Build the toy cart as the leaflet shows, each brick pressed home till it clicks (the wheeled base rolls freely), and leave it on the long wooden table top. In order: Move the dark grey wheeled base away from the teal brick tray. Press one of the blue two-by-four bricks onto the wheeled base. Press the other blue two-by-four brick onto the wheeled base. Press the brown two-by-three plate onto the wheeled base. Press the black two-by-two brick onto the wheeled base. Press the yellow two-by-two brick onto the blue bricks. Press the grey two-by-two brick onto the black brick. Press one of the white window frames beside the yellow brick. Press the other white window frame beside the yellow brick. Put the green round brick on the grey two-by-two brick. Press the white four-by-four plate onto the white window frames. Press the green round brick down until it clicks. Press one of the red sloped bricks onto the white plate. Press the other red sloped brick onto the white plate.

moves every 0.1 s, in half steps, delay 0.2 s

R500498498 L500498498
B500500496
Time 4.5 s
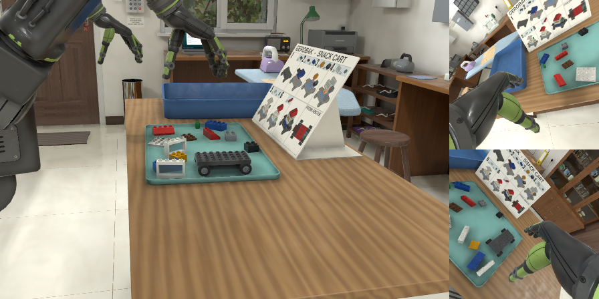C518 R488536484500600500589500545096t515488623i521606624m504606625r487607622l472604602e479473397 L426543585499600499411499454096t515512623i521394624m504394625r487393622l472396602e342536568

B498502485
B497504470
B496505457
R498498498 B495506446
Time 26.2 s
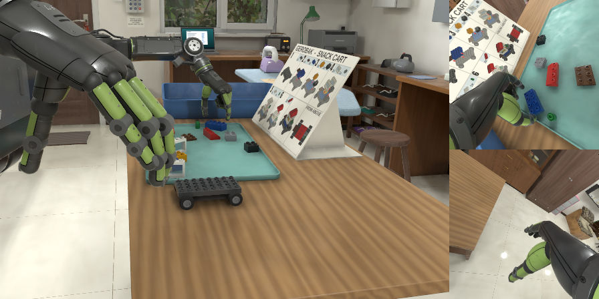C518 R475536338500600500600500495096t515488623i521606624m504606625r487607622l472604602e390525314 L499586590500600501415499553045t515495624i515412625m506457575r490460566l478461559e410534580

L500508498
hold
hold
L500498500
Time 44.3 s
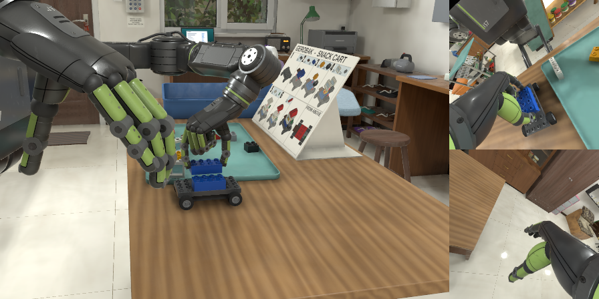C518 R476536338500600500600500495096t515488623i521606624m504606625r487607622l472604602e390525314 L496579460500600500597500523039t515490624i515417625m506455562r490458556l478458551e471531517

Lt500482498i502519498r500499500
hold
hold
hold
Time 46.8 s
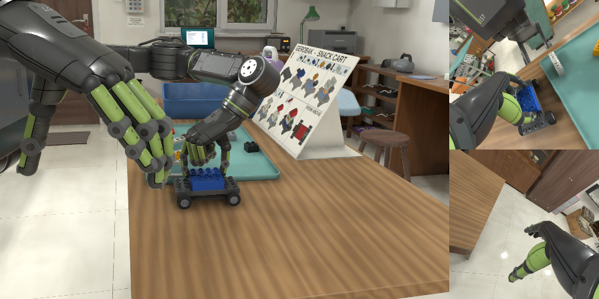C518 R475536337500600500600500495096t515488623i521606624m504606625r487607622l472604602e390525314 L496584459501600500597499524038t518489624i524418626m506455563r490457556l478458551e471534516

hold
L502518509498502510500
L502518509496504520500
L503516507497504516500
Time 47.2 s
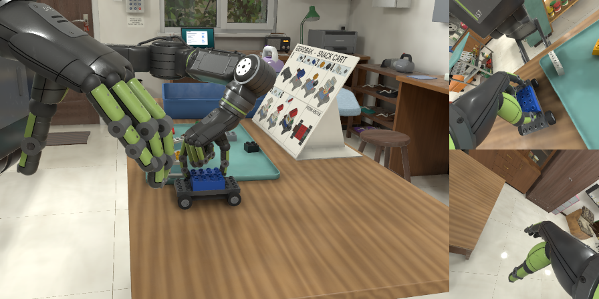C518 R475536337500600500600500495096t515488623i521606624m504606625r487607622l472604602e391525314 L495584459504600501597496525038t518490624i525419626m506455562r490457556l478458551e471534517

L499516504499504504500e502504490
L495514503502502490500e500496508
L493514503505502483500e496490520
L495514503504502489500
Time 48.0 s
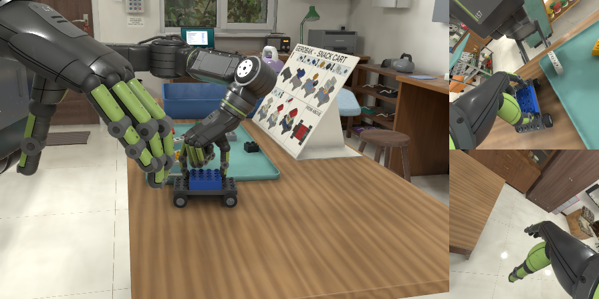C518 R475536337500600500600500495096t515488623i521606624m504606625r487607622l472604602e391525314 L495584460503600502597497524037t512489624i527419625m506455562r490457556l478458551e471533517

Lt511457489
L498512498500500500500
hold
hold
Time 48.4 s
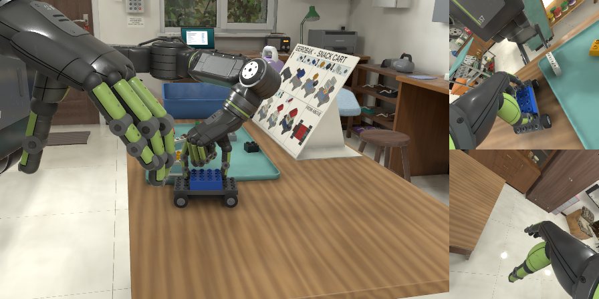C518 R475536338500600500600500495096t515488623i521606624m504606625r487607622l472604602e391525314 L496584461499600500597501523037t509489624i520418625m506455562r490457556l478458550e471534516

hold
L500508500500498500500t509467494i499532493
L500502500500498498500t503489499i499511499
L500500500t500501500i500499500
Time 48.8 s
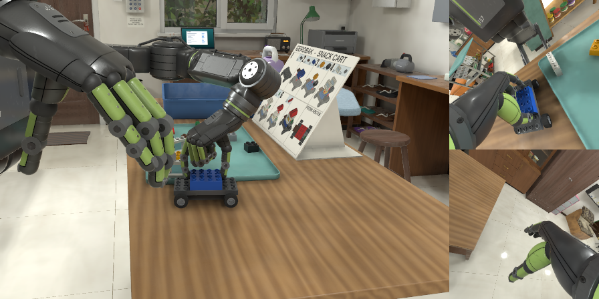C518 R475536338500600500600500495096t515488623i521606624m504606625r487607622l472604602e391525314 L496584460500600500597500522037t510489624i520418625m506455562r490457556l478458550e471534516

L498498500t500503500i501497500
Lt500504500i501495500
L498496502t503508500i498491500m500501505r500502503l500502504
L498482502t504505500i496493500m500501506r500501503l501503504
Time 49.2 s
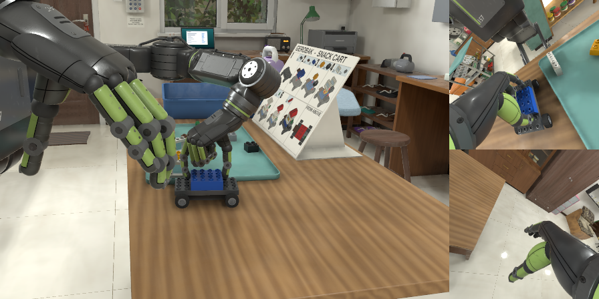C518 R476536338500600500600500495096t515488623i521606624m504606625r487607622l472604602e390525314 L496584460500600501597500523042t510493624i521416625m506455562r490457556l478458550e471534516

L498466502t504501500i495499500m500500506r500502506l500501504
L500462502m500500506l501500502
L497466504i498503500m500500506
L498478502t501499501r500500502l500500502
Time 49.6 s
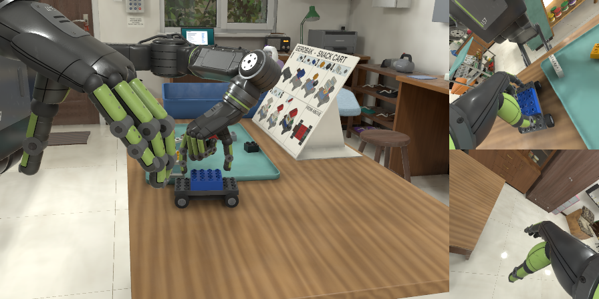C518 R476536338500600500600500495096t515488623i521606624m504606625r487607622l472604602e390525314 L496580460500600500597500523049t514497624i517409625m506456569r490459561l478460555e471532517

Lr500500502l500500502
Lt501499500r500500502
L498498502r500500502l501500502
Lr500500502
hold
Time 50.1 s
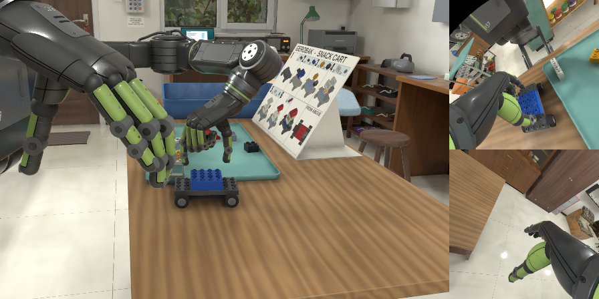C518 R476536338500600500600500495096t515488623i521606624m504606625r487607622l472604602e390525314 L496576460500600500597500523046t515495624i515411625m506456574r490459565l478460558e471530516

Ll500501501
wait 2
Lt500502500i500497500
Lt500507501i500492500
Lt500513500i500487499
Lt500514499i500487498
Lt500510498
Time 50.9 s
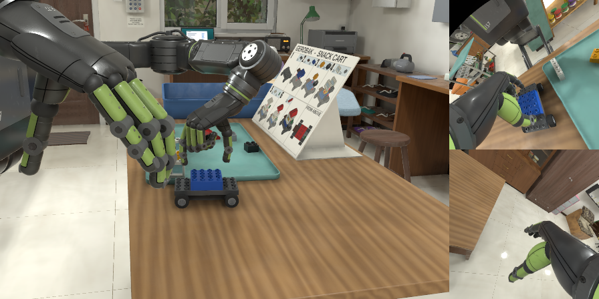C518 R476536338500600500600500495096t515488623i521606624m504606625r487607622l472604602e390525314 L496576460500600500597500523051t515498624i515408626m506456574r490459566l478461559e471530516

Li500496499
hold
hold
hold
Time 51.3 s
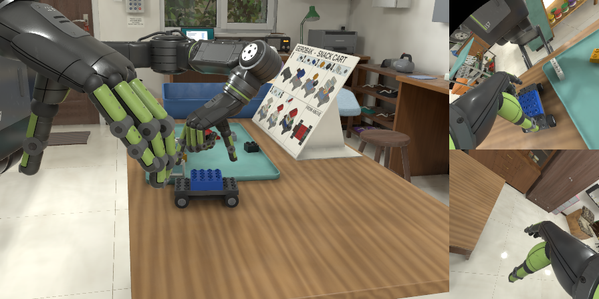C518 R476536338500600500600500495096t515488623i521606624m504606625r487607622l472604602e390525314 L496576460500600500597500523071t515512623i515395624m506456574r490459566l478461559e471530516

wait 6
L495490528500498500500t500494502i500506502
L491484557500496500500t500484501i500518499e488486551
L486478585500494500500t500484499i500516498
L481478600500492500500i500511494
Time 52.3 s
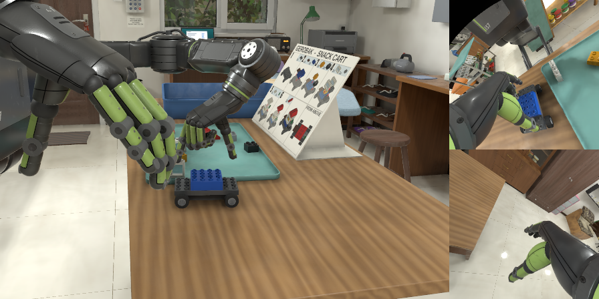C518 R476536337500600500600500495096t515488623i521606624m504606625r487607622l472604602e390525314 L495575464500600501597500524067t515510624i515398625m506456574r490459566l478461559e471530518

L481484612500490500500t500493493i501512484
L481494619500490500500t501490487i501511486e454496591
L479498618500492502500t500490485i501510490e447482586
L479498618500492502500t501489489i501509497e445482577
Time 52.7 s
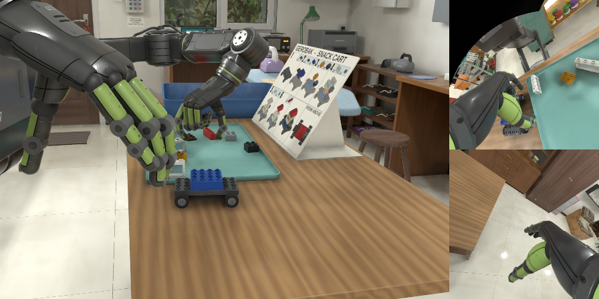C518 R476536338500600500600500495096t515488623i521606624m504606625r487607622l472604602e391525314 L492572487501600500595499531039t515492620i516421614m506456574r490459566l478461559e464529538

L479502620500490500500t501489495i501506499e441496572
L479502620502490500500t501490499i501505500e443502562
L481502621502490500500t500493500e440500556
L481506621500490500500t500499499i501505499m500500499r500500499l501500499
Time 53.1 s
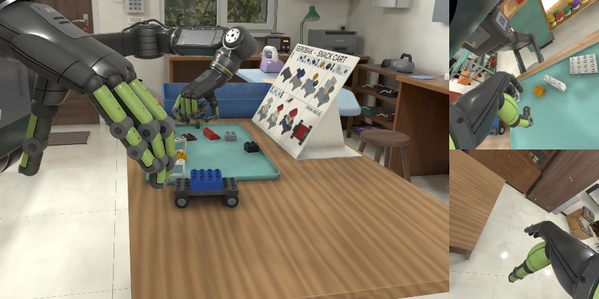C518 R476536338500600500600500495096t515488623i521606624m504606625r487607622l472604602e390525314 L488572513500600500593500537020t517478607i517430607m506456574r490459566l478461559e452526556

L481510612500492500500t500502499i500503500m500500501r500501500l501500500
L482516606502492500500t501499500e458496531
L484524593502492500500t501497500m500500501r500500501e467492522
L487530577500494500500t500497500i500502500
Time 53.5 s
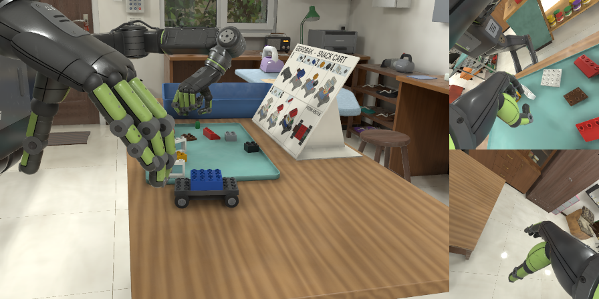C518 R476536338500600500600500495096t515488623i521606624m504606625r487607622l472604602e390525314 L484574538500600500590500544015t517475606i518434607m506456574r490460566l479461559e440527567

L491530559t500492497i501509496m500500498r500499498l500500499
L493526549502498500500t500499500i500501500m499500500r500500499l500500501
L493522535i500498501
L496516524i499495502m500500501r500500501l500500501
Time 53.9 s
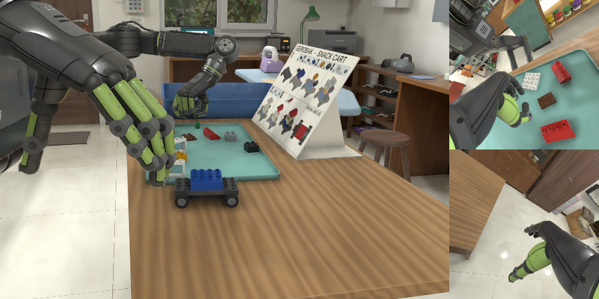C518 R476536338500600500600500495096t515488623i521606624m504606625r487607622l472604602e390525314 L481581555500600500588500547006t517469605i518440606m506456573r490460565l479461559e433528571

L498508512
L497502504
hold
hold
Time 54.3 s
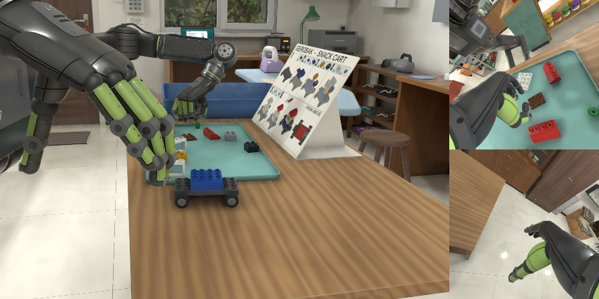C518 R476536338500600500600500495096t515488623i521606624m504606625r487607622l472604602e390525314 L481584559500600500588500548011t517472606i517435608m506456574r490460566l478461560e432529572

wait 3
L502498498
L503498496
hold
hold
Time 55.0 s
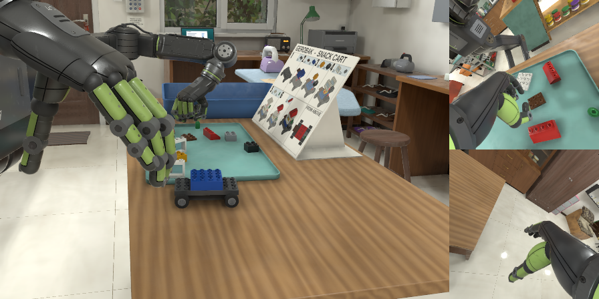C518 R476536338500600500600500495096t515488623i521606624m504606625r487607622l472604602e390525314 L481584559500600500588500548011t517472606i517435608m506456574r490460566l478461560e432529572

hold
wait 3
L498512500500502500500
L496528499500504500500
L496534499498504500500
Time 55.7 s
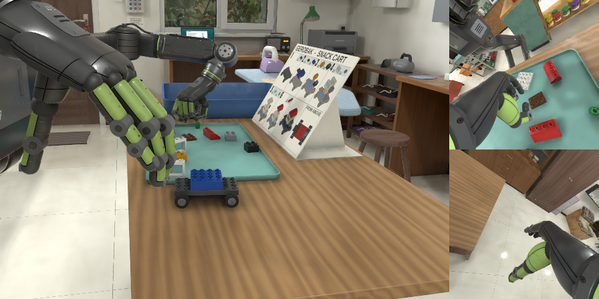C518 R476536338500600500600500495096t515488623i521606624m504606625r487607622l472604602e390525314 L481584558500600500588500547011t517472606i517435608m506456574r490460566l478461560e433529571

L498536500
L498530500
L498524500
L498518500
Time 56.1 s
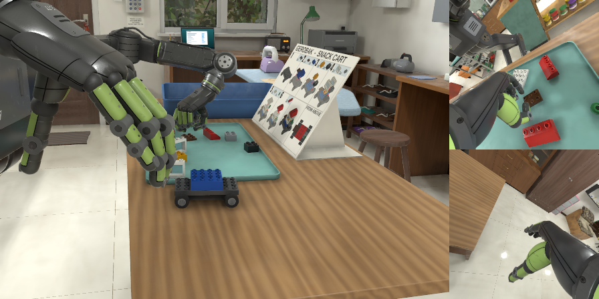C518 R476536338500600500600500495096t515488623i521606624m504606625r487607622l472604602e390525314 L481592558500600499589501545011t517472606i517435608m506456574r490460566l478461560e433531571

L498514500
L500508500
hold
hold
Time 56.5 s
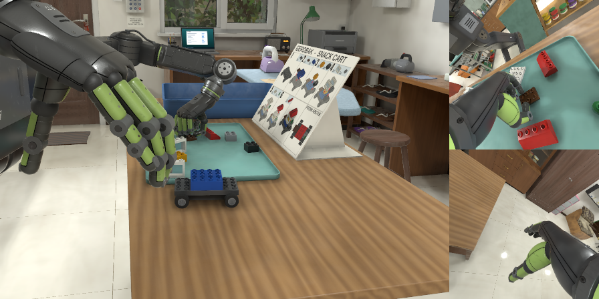C518 R476536338500600500600500495096t515488623i521606624m504606625r487607622l472604602e390525314 L480596558500600499589500545011t517472606i518435607m506456574r490460566l478461560e433533571

hold
Lt500495500i500504501
hold
Lt500499500i500504501
Lt500499499i500501500
Lt500496498i501504498m500500498r500500498l501499498
Lt500492497i501506497m500500497r500500497l501500497
Lt500492497i501507497m500500497l501500497
